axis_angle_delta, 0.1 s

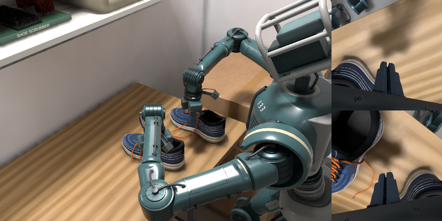R 395 -95 128, 1 -1 -100, -55 83 -2, 3. L 425 175 129, 1 1 -100, 72 69 1, 3. Base. Camera 24 884 919, 37 -73 -57, -90 -43 -3

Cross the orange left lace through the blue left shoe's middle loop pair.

right position: -3.0 -1.7 -1.1; rotation: 0.01 0.07 -1.00 10.5; gripper: 0.0
left position: -2.7 2.4 -1.1; rotation: 0.01 0.07 1.00 10.0; gripper: 0.0
base: 0.0 0.0 0.0
